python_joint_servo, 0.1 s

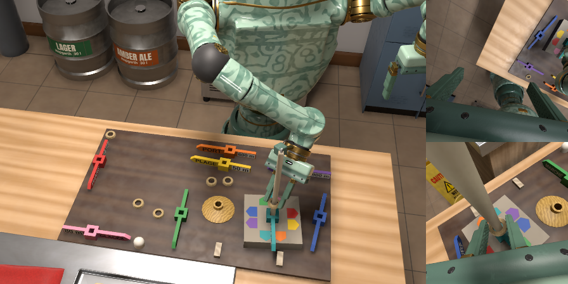R joints 113 1 -125 89 -144 100 -79, 585 -81 903, 55 -44 -71, -62 -78 0, 30. L joints 143 43 -111 95 162 -120 89, 481 241 1153, 0 0 -100, 0 -100 0, 110. Torso joints 272. Base. Camera 1270 -294 1890, -67 6 -74, 9 100 -1
right.servo_j([1.975, 0.021, -2.183, 1.546, -2.506, 1.737, -1.385])
right.gripper.move(0.030)
left.servo_j([2.502, 0.749, -1.944, 1.653, 2.830, -2.097, 1.551])
left.gripper.move(0.110)
torso.move(0.272)
base.move(0.000, 0.000, 0.000)

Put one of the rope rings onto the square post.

right.servo_j([1.914, 0.005, -2.210, 1.513, -2.537, 1.706, -1.345])
right.gripper.move(0.023)
left.servo_j([2.502, 0.749, -1.944, 1.655, 2.831, -2.097, 1.552])
